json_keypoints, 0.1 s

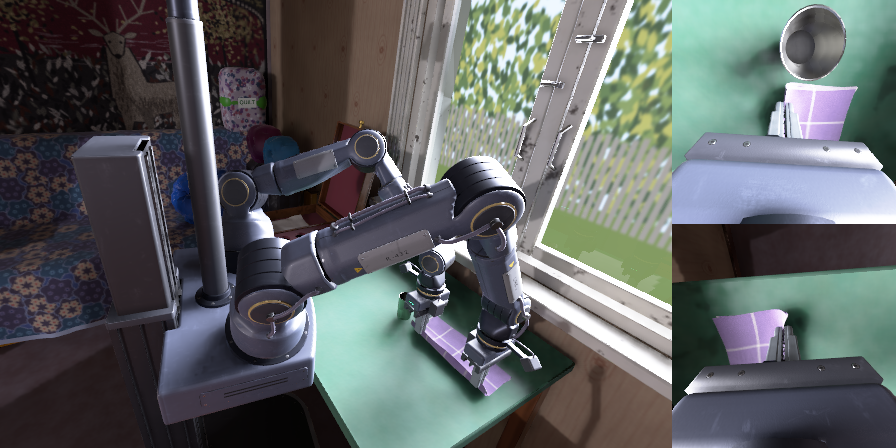R 512 -280 28, 0 0 -100, -98 -19 0, 2. L 478 -97 27, 0 1 -100, 98 18 0, 2. Base. Camera -11 -650 669, 33 83 -45, 94 -34 6
{"right": {"points": [511.9, -279.9, 147.9, 522.7, -277.8, 27.9, 501.3, -281.9, 27.9]}, "left": {"points": [477.6, -97.9, 147.2, 488.4, -95.2, 27.2, 466.9, -99.2, 27.1]}, "base": [0.0, 0.0, 0.000]}

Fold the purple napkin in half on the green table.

{"right": {"points": [506.0, -281.5, 141.4, 515.7, -279.7, 21.4, 496.1, -283.4, 21.4]}, "left": {"points": [472.0, -98.9, 141.9, 481.9, -96.4, 21.9, 462.2, -100.0, 21.9]}}
